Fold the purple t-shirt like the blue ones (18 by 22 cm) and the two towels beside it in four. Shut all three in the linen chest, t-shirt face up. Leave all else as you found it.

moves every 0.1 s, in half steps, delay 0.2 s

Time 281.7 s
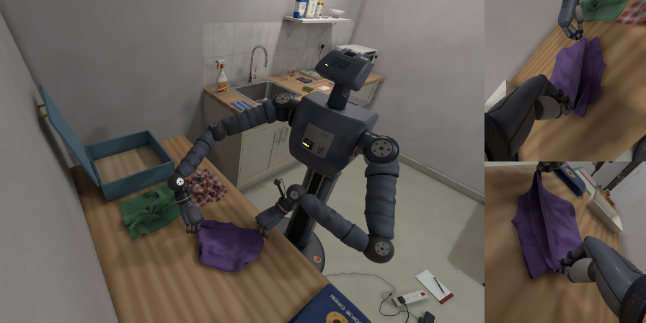C539 R471710399503600496567495426000t514546623i522550625m505546625r487547622l472549609e484639484 L540699393500600500592500539000t513449622i522449626m504451625r488453621l472451609e628661354

R502468493
R503472495503496500500
R503480497
R500486497500498500500
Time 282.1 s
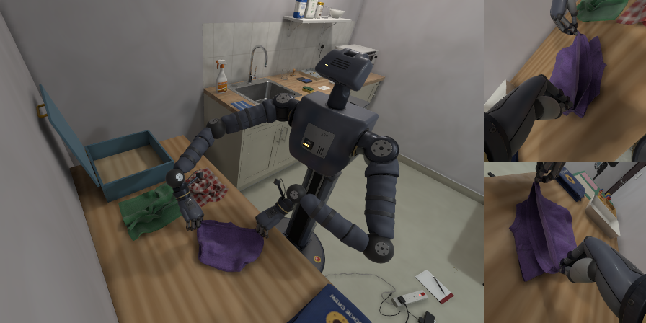C539 R472701398502600497570496428000t514546623i522550625m505546625r487547622l472549609e483635483 L540699393500600500592500539000t513449622i522449626m504451625r488453621l472451609e628661354

hold
R500498500
hold
hold
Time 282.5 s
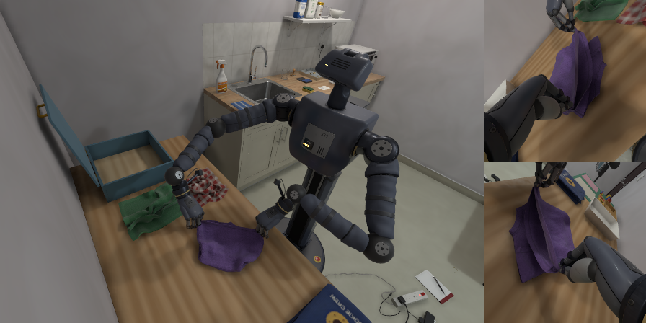C539 R472699397502600497571497429000t514546623i522550625m505546625r487547622l472549609e483634482 L540699393500600500592500539000t513449622i522449626m504451625r488453621l472451609e628661354

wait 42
R500490494 L501492492500502500500
R498482489501502502500 L500482484
R496472483501504502500 L499470474500504500500e504474480
R496464480501504502500 L498464467500504500500e506468476
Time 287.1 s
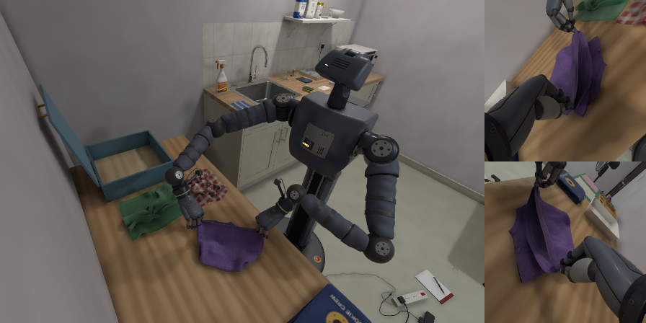C539 R472697397502600497570497429000t514546623i522550625m505546625r487547622l472549609e483633482 L540697392500600500592500538000t513449622i522449626m504451625r488453621l472451609e628659353

R496458480501504502500 L497460466500504500500
R498458483500504500500e496474490 L497458469500506500500
R497456484500506500500 L498456470
R498456486501506502500 L499456472500504500500
